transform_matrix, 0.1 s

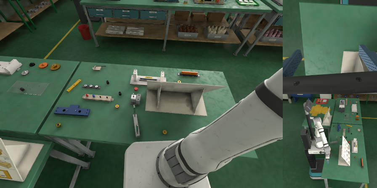R 210 -375 295, -1 0 -100, 0 100 0, 110. Base. Head -2 53. Camera 0 147 764, 59 -2 -80, -4 -100 0
matrix: -1.000 0.001 -0.005 0.210 0.001 1.000 -0.002 -0.375 0.005 -0.002 -1.000 0.295; gripper: 0.110
base: 0.000 0.000 0.000
head: -0.036 0.932

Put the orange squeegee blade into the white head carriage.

matrix: -1.000 0.001 -0.003 0.209 0.001 1.000 -0.002 -0.375 0.003 -0.002 -1.000 0.295
base: 0.016 0.000 -0.001
head: -0.034 0.932
